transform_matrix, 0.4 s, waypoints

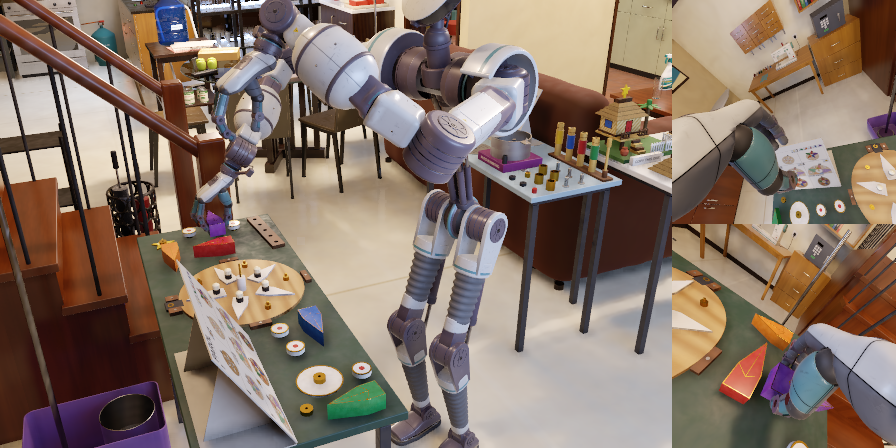R 504 -545 879, 1 1 -100, 96 -29 1, 47, tips 22 22 153, 30 89 154, 6 90 154. L 693 7 1371, -1 0 -100, -100 0 1, 50, tips 22 -23 153, 30 -93 155, 6 -93 154. Camera 1435 1262 1819, -56 -70 -43, -77 64 -3
right matrix: 0.287 0.958 0.008 0.504 0.958 -0.287 0.008 -0.545 0.010 0.005 -1.000 0.879; gripper: 0.047; thumb: 0.022 0.022 0.153; index: 0.030 0.089 0.154; middle: 0.006 0.090 0.154
left matrix: 0.000 -1.000 -0.006 0.693 -1.000 0.000 -0.002 0.007 0.002 0.006 -1.000 1.371; gripper: 0.050; thumb: 0.022 -0.023 0.153; index: 0.030 -0.093 0.155; middle: 0.006 -0.093 0.154

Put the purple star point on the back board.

right matrix: 0.136 0.991 0.005 0.559 0.991 -0.136 0.010 -0.413 0.011 0.004 -1.000 0.904; gripper: 0.033; thumb: 0.022 0.035 0.151; index: 0.030 0.082 0.153; middle: 0.006 0.084 0.153
left matrix: 0.000 -1.000 -0.006 0.694 -1.000 0.000 -0.002 0.007 0.002 0.006 -1.000 1.371; gripper: 0.051; thumb: 0.022 -0.022 0.154; index: 0.030 -0.094 0.155; middle: 0.006 -0.093 0.155
